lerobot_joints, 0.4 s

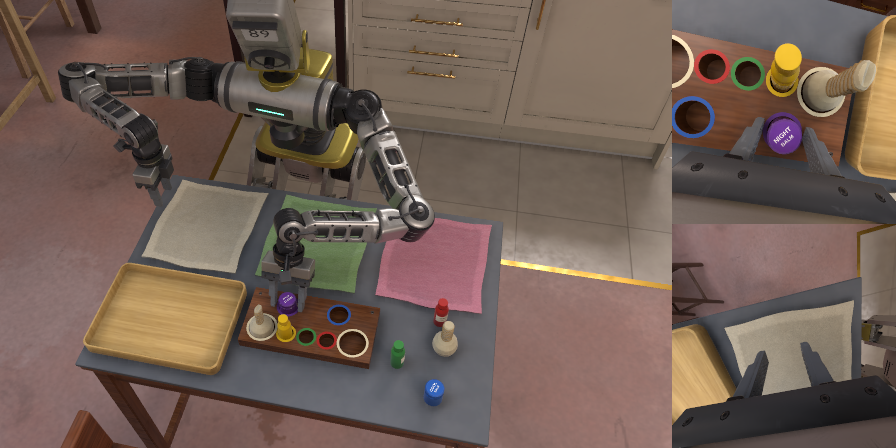R joints 108 62 -95 129 -77 93 -29, 331 -219 116, 0 0 -100, -99 -11 0, 46. L joints 66 41 -63 108 57 -96 62, 493 177 45, 34 3 -94, 8 -100 0, 54. Torso joints 306. Base. Camera 1197 575 1300, -59 -23 -77, -32 95 -3
{"right_j1.pos": 107.9, "right_j2.pos": 62.1, "right_j3.pos": -95.3, "right_j4.pos": 129.1, "right_j5.pos": -76.9, "right_j6.pos": 92.8, "right_j7.pos": -29.5, "right_grip.pos": 42, "left_j1.pos": 65.7, "left_j2.pos": 41.2, "left_j3.pos": -62.9, "left_j4.pos": 108.1, "left_j5.pos": 57.4, "left_j6.pos": -96.2, "left_j7.pos": 61.7, "left_grip.pos": 50, "t1.pos": 305.7, "forward.pos": 0.0, "left.pos": 0.0, "turn_left.pos": 0.0}

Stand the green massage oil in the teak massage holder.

{"right_j1.pos": 107.9, "right_j2.pos": 62.1, "right_j3.pos": -95.3, "right_j4.pos": 129.1, "right_j5.pos": -76.9, "right_j6.pos": 92.8, "right_j7.pos": -29.4, "right_grip.pos": 42, "left_j1.pos": 68.8, "left_j2.pos": 41.3, "left_j3.pos": -60.5, "left_j4.pos": 109.3, "left_j5.pos": 60.8, "left_j6.pos": -100.3, "left_j7.pos": 61.8, "left_grip.pos": 50, "t1.pos": 305.7, "forward.pos": -0.1, "left.pos": 0.0, "turn_left.pos": 0.0}
